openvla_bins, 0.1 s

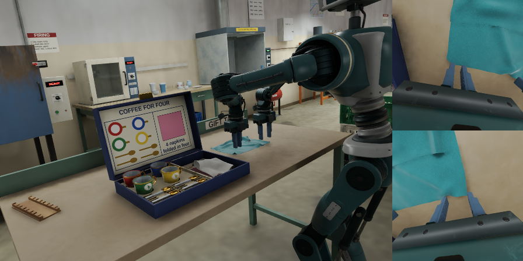R 346 28 1431, 9 97 24, 84 -21 49, 46. L 193 67 1335, 9 97 24, 82 -21 53, 15. Base. Camera 449, -10 -97 -24

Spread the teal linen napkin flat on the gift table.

128 130 128 128 128 128 107 128 131 129 128 128 128 35 128 128 128
